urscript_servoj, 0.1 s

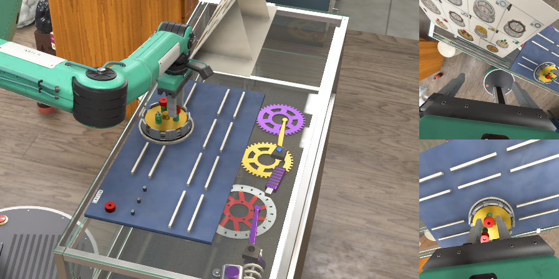R joints 91 31 -102 103 -92 78 -86, 557 -96 80, 0 0 -100, -37 -93 0, 33. L joints 115 53 -100 104 -73 96 -130, 560 290 305, 0 0 -100, 0 -100 0, 110. Torso joints 756. Base. Camera 625 -1501 1170, 1 76 -65, 100 0 2
servoj([1.5854, 0.5332, -1.7867, 1.7991, -1.6133, 1.3619, -1.4974]) # right
rq_move(179) # right
servoj([2.0031, 0.9275, -1.7453, 1.8079, -1.2812, 1.6777, -2.2672]) # left
rq_move(0) # left
set_torso([0.756])
set_base([0.000, 0.000, 0.0000])

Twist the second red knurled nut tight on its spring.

servoj([1.5839, 0.5332, -1.7846, 1.7974, -1.6120, 1.3631, -1.9644]) # right
set_base([0.000, 0.000, -0.0003])
